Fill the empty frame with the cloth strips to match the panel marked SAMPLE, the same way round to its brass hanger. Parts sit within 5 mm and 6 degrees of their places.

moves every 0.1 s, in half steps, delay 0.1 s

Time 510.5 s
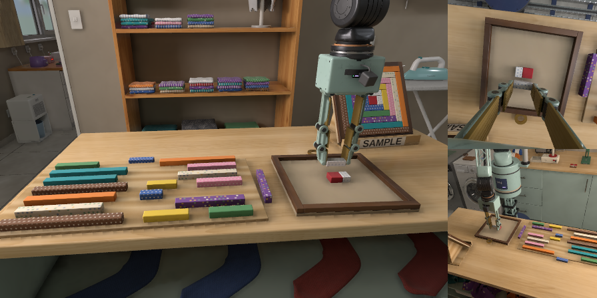C523 R574574419500600500400500495048e597389361

R500526496
R499522497
R501516498
R502508496
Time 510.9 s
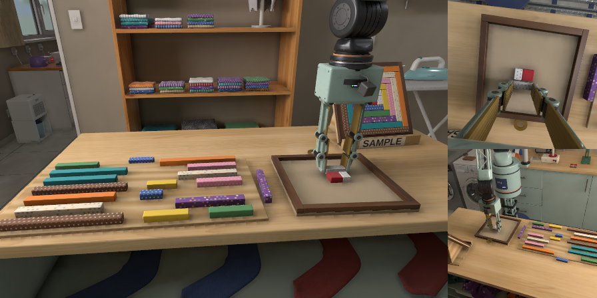C523 R574579418500600500400500495048e596392363

R501504498500500500510
R498502499500500500507
hold
R500500500
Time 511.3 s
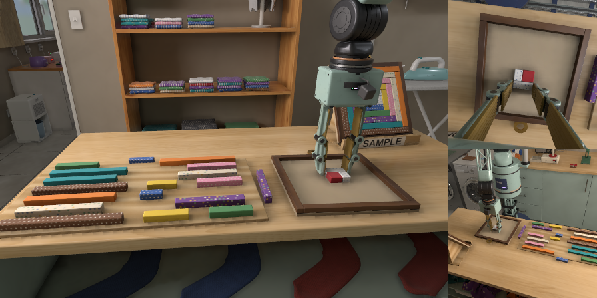C523 R574580418500600500400500495055e595393363

hold
hold
hold
R500488500
R498474499
